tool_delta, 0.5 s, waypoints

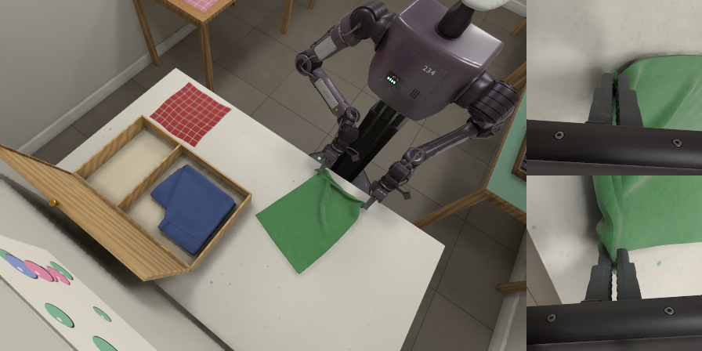R 363 1156 579, -33 86 -38, -57 -51 -65, 5. L 548 1159 414, -34 86 -39, -56 -52 -65, 4. Base. Camera 1208, 8 90 42, 100 -9 0

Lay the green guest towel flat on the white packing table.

R501475503497499501497 L501477504498500501498 B500500500
